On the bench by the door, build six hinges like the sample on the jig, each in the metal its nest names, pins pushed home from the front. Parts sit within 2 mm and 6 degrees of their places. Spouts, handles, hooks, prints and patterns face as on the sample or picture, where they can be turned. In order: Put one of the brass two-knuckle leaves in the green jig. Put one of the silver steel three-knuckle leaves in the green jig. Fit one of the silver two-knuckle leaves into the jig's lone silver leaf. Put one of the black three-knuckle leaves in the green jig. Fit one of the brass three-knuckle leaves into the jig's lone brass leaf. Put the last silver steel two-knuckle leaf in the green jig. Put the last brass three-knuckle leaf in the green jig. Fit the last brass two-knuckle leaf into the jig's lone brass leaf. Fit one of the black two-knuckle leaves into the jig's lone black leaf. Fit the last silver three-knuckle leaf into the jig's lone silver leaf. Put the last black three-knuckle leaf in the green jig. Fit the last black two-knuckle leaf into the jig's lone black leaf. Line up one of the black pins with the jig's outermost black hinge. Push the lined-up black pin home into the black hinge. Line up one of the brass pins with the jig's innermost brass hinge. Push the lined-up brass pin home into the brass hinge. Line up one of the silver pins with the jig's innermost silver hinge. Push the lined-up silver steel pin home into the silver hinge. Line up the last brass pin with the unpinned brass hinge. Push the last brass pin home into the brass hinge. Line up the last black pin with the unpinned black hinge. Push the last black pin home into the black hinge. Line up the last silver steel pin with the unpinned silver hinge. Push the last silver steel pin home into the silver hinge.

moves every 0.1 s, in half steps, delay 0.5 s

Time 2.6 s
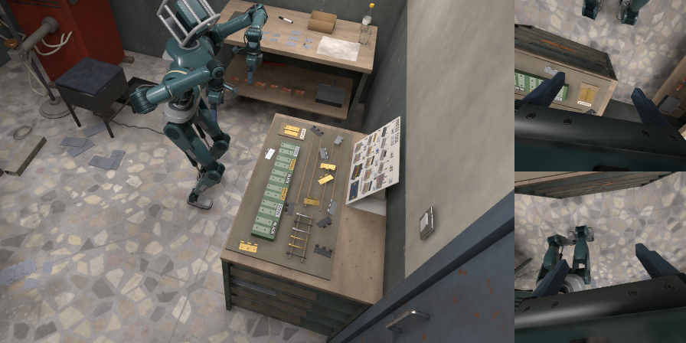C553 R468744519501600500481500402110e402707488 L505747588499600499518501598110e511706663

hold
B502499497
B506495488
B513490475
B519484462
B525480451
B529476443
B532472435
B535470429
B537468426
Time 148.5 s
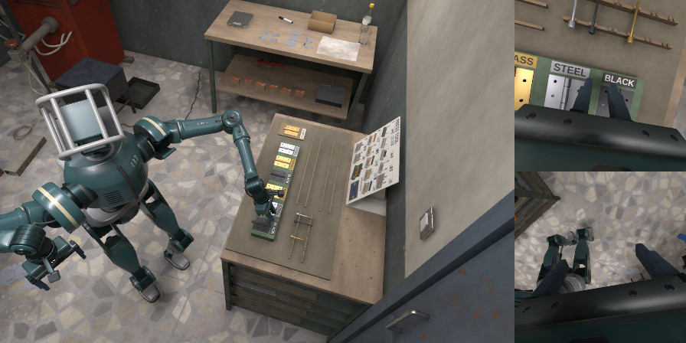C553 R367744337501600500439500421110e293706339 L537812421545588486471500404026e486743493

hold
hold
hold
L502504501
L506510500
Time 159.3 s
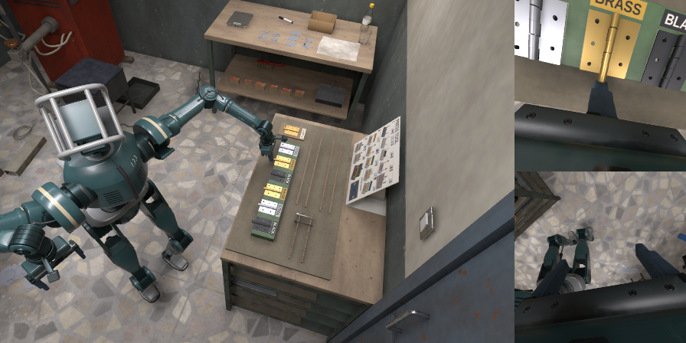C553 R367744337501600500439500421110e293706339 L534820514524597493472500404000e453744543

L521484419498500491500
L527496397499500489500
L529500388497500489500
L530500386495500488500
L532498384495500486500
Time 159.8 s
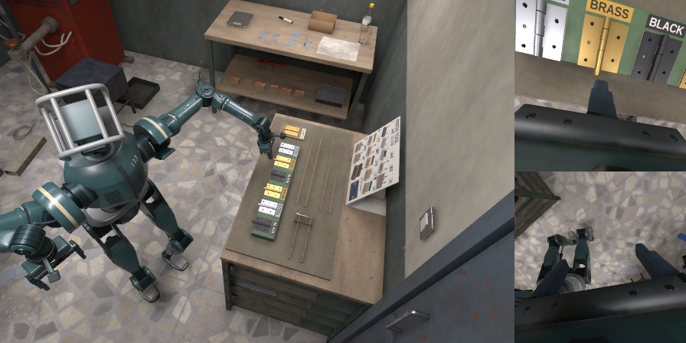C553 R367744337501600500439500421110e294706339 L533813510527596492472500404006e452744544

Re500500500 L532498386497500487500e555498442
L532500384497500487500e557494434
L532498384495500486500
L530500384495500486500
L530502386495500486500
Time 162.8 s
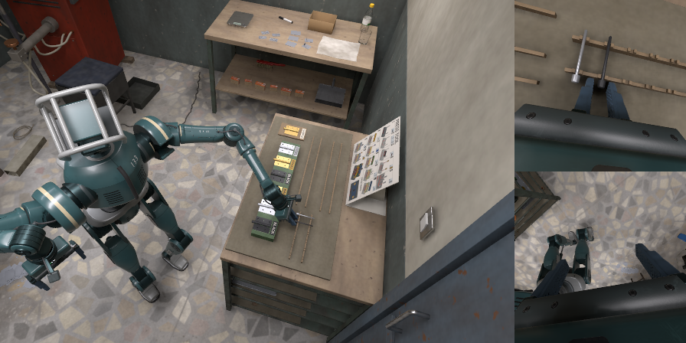C553 R367744337501600500439500421110e294706339 L558825427554582483471499404014e486752492

hold
L499490502
L497476505
L486454521
L470440542
L453450568
L440472588500500500500
L433490598
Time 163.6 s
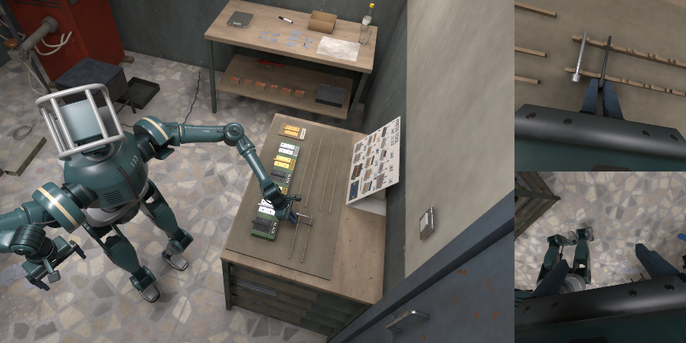C553 R367744336501600500439500421110e294706339 L558822427554582483471499404010e486751493

L430498602
L430502602
L430502602
L430502602500500500500
L430502602
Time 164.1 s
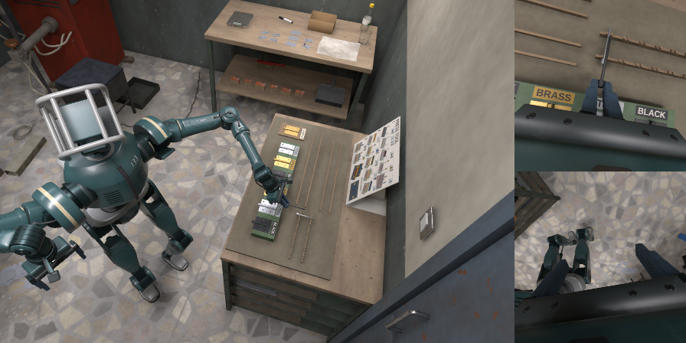C553 R367744337501600500439500421110e294706339 L545812446555582483471499404010e477746518

Re500500500 L430504602e396494572
L433508598502500501500e393496561
L440518588e403494547
L448528573
L467520547
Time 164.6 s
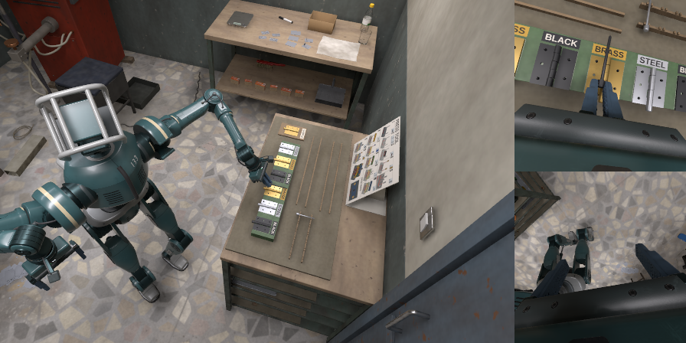C553 R367744337501600500439500421110e294706339 L526812474555582483471499404010e455744543

L483508526
hold
hold
hold
L500500500
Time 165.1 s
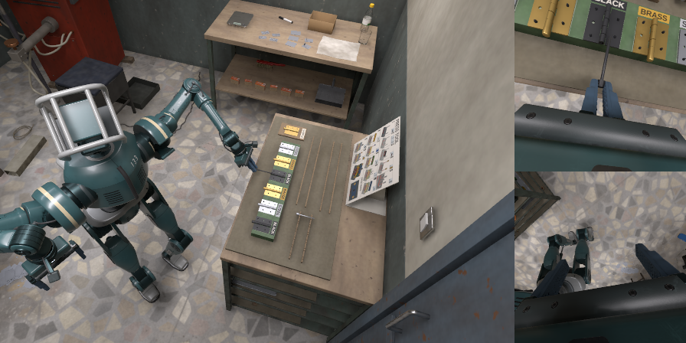C553 R367744337501600500439500421110e294706339 L511816495555582483471500404010e432742554

hold
L500506500500498500500
L500510500499496502500
L501512498
L501512498
L504508499
L509504498
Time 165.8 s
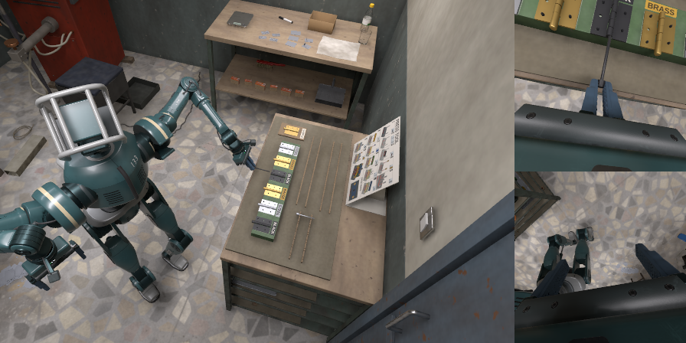C553 R367744337501600500439500421110e293706339 L510816496555582484472500404010e431742554

L511502497
L511500497
L511498497
L512498495
L516498494
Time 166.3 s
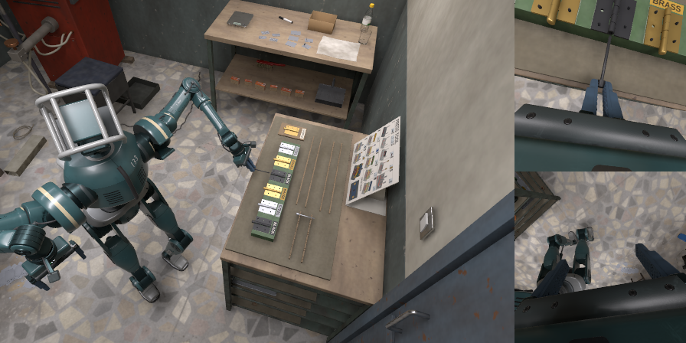C553 R367744337501600500439500421110e293706339 L511819496554582484473500404010e433743553

L516498494501498498500
hold
L511500497501500498500
hold
hold
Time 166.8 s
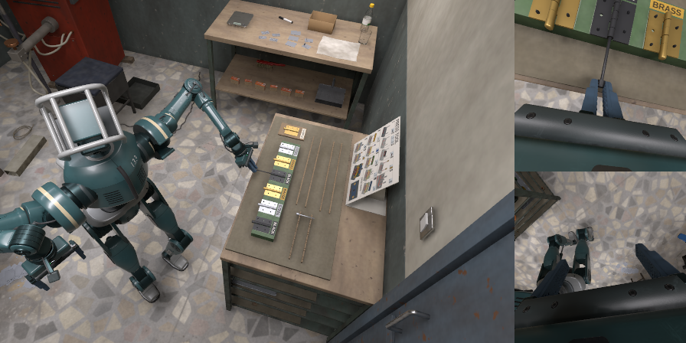C553 R367744337501600500439500421110e293706338 L513819495554583484473499404010e436743552

L504498499
L502500501500500500510
L500500500500500500508
hold
hold
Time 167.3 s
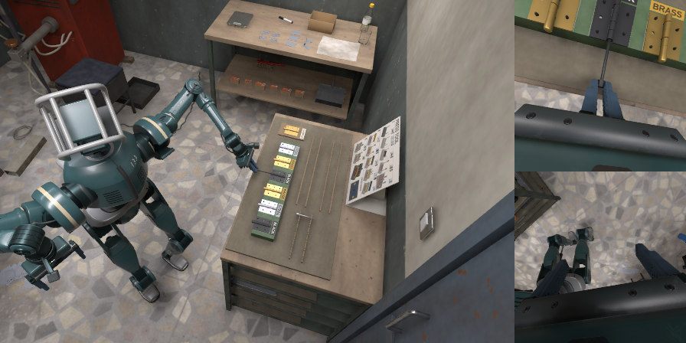C553 R367744337501600500439500421110e293706339 L514819495554583485474500404010e437743552

L499500502502500501500
L495502503503500511500
L489504501507502522500
L487506503506502531500
L487506503508502533500
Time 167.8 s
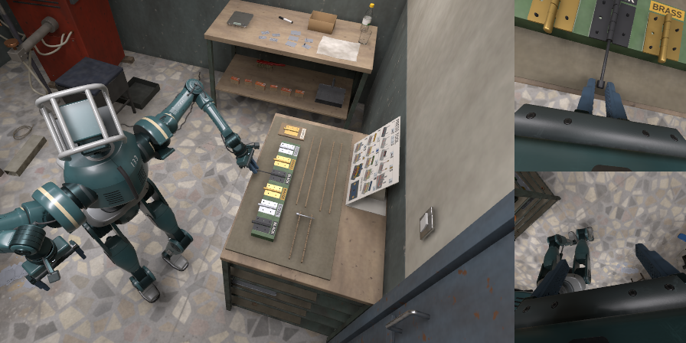C553 R367744337501600500439500421110e294706339 L514819495554583485474500404018e436743552

L487504503507502529500
L489504501506502524500
L494502500
L498500499501500504500
hold
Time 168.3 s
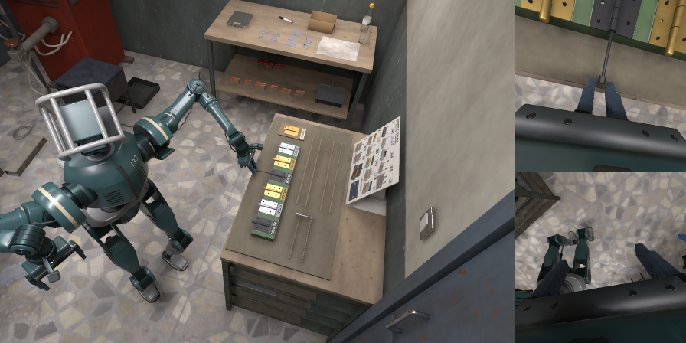C553 R367744337501600500439500421110e293706339 L512820496536593490472500404018e441742550

L500500500500500500482
hold
hold
hold
L502500501
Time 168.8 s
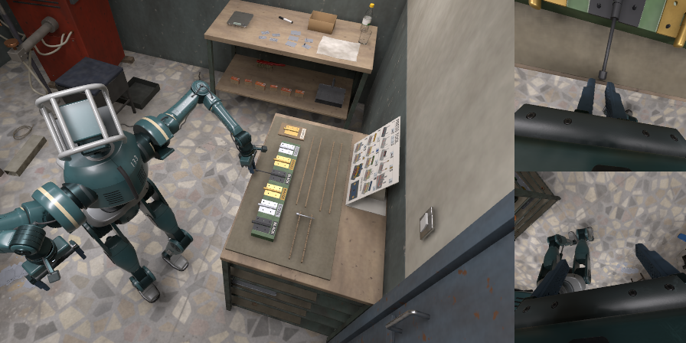C553 R367744337501600500439500421110e293706339 L510821496525597492472499404018e444742549

L507498498
L514498493
L525498492
L536496489
L547496486
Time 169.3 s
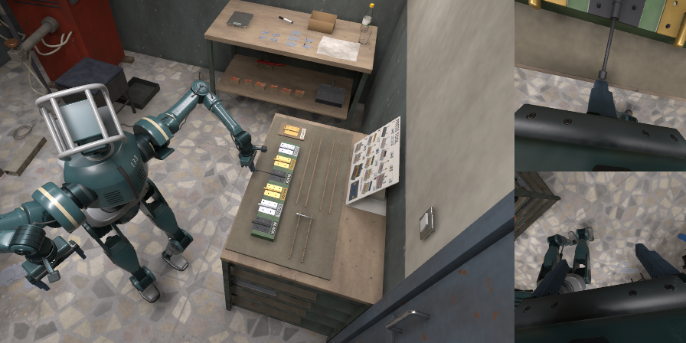C553 R367744337501600500439500421110e293706339 L510821496525597492472499404000e444742549

L550496484
L550496484
L550496484
L550496484
L550496484
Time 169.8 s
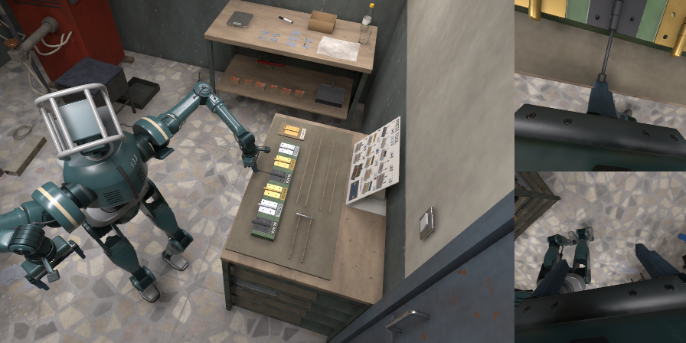C553 R367744337501600500439500421110e293706338 L515821494523597493472499404000e450743546

L543496486
L534496490
L523496492
hold
L516496494
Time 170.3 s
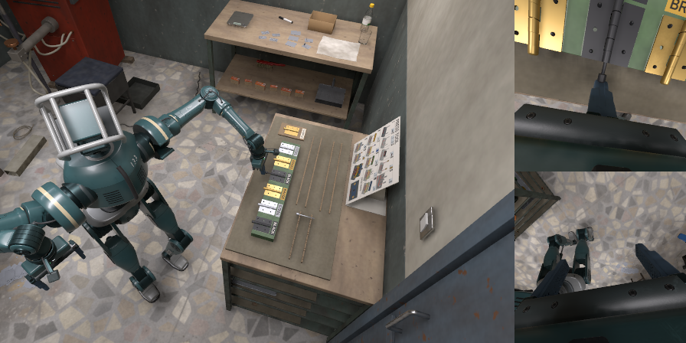C553 R367744337501600500439500421110e293706339 L525821492523597493472500404000e457744541

hold
L514496493
L507496496
L496494499
L489488501
L485482502
L495468495499500498500
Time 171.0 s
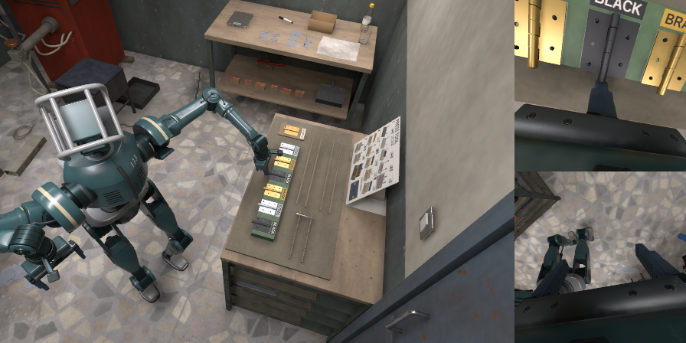C553 R367744337501600500439500421110e293706339 L527821491523597493472500404000e459745539

L509458480499500496526
L529468454498500491500
L544484429497500489500
L555494409496500484500
L561498400494500482500e561508440
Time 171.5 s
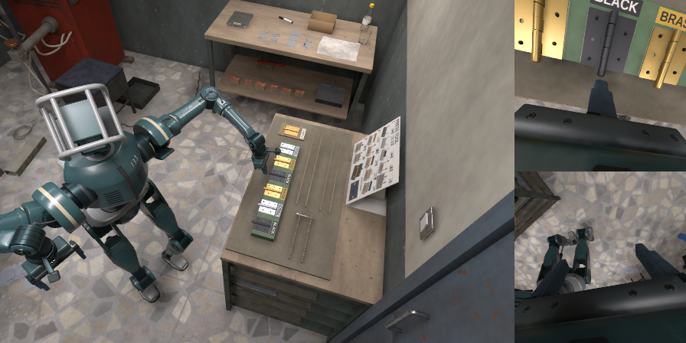C553 R367744337501600500439500421110e294706339 L525816491525596492472499404000e456744542

L562498396494500482500e561506433
L562498398495500480500e556502430
L562502398495500480500
L561506400494500482500
L554524411496500484500
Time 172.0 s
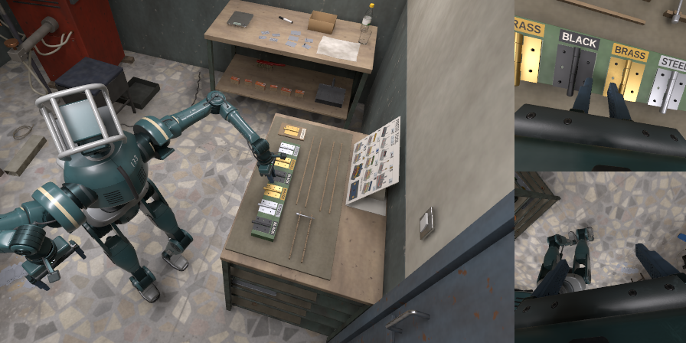C553 R367744337501600500439500421110e293706338 L537812471536592489471499404026e467746531

L544540427496500484500
L529536454
L514522479499500496500
L504510493
hold
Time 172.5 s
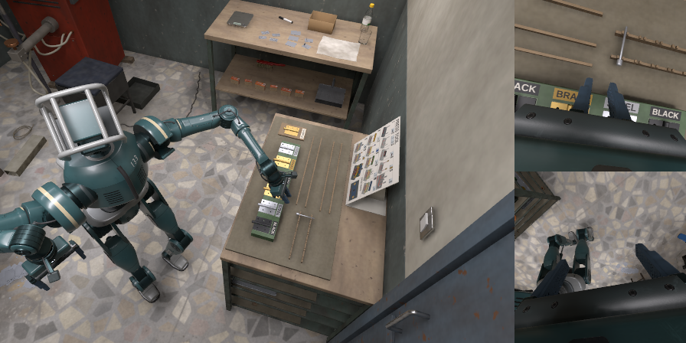C553 R367744336501600500439500421110e293706338 L553814444551585485471500404026e481748510

hold
L504504501498500499500
L508510500
L513520497
L516526496
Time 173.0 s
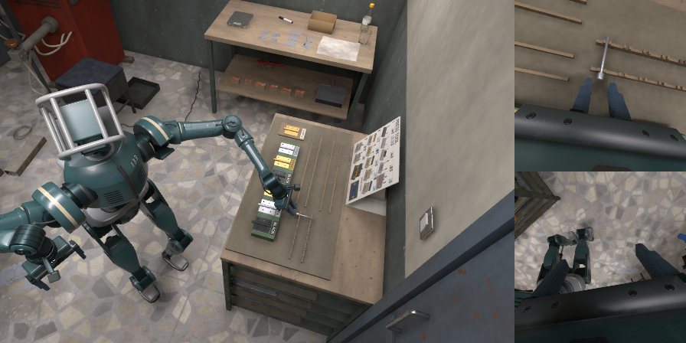C553 R367744337501600500439500421110e293706338 L557819437554582484471500404026e483752503

L514522495
L509512498
L504506499
hold
L500500500
L500500500501500498474
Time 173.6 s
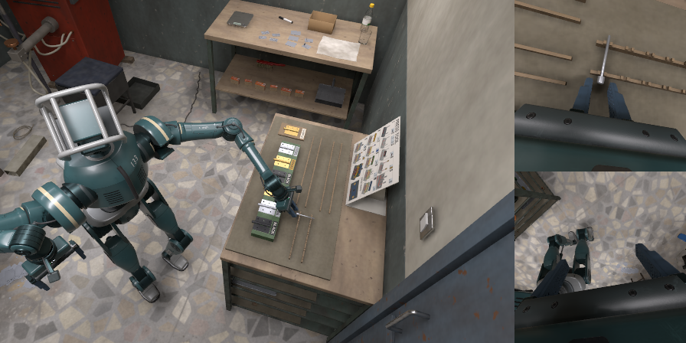C553 R367744336501600500439500421110e293706338 L560824437555582483471499404026e484754500

hold
hold
hold
hold
hold
